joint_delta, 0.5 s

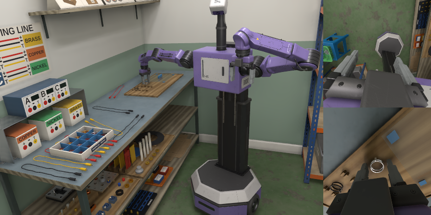R joints 146 83 -109 37 81 -87 8, -59 -839 28, 0 0 -100, -99 15 0, 49. L joints 152 77 66 130 -1 -141 111, 317 280 301, 0 0 -100, 0 -100 0, 94. Torso joints 713. Base. Camera 1540 904 714, -66 -65 -37, -68 73 -8

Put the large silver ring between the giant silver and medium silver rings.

R500503501496499501501477 B500500500
